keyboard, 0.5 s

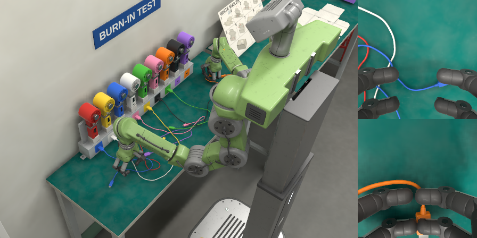R 213 1529 1757, -15 98 12, -57 -19 80, 1, tips 18 -12 127, 18 6 125, -18 7 126, -18 -8 126. L -169 1421 1046, 0 100 0, -61 0 -79, 38, tips 18 27 131, 18 -27 131, -18 -27 130, -18 27 130. Base. Camera 1531, 2 73 68, 100 -3 0

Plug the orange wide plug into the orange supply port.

R> a2 f2 w3 k8 l6 z21 thumb 0 -10 4 index 0 17 7 middle 0 23 8 ring 0 -15 7
